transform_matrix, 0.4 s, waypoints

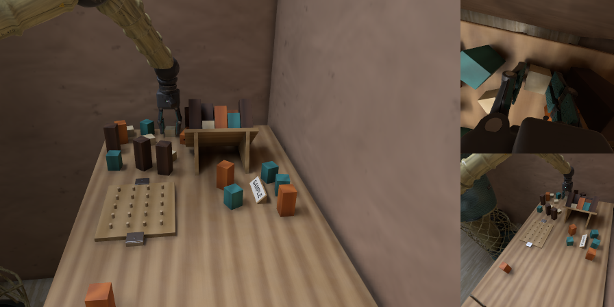R 854 93 32, 1 1 -100, 86 -51 0, 48. Base. Camera 335 -1075 591, 50 73 -47, 83 -55 3
matrix: 0.507 0.862 0.008 0.854 0.862 -0.508 0.008 0.093 0.011 0.003 -1.000 0.032; gripper: 0.048
base: 0.000 0.000 0.000

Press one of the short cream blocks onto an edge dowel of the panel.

matrix: 0.507 0.862 0.009 0.855 0.862 -0.507 0.008 0.093 0.012 0.003 -1.000 0.034; gripper: 0.027
